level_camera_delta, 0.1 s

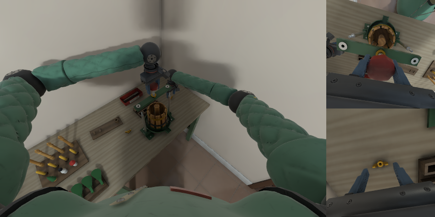R 68 811 767, 0 100 0, -73 0 -69, 62. L -54 501 518, 0 100 0, -72 0 -69, 53. Base. Head 0 52. Camera 861, 0 79 61, 100 0 0

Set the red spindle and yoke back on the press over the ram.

R500500500 L504497496500500500487 B500500500 E500499
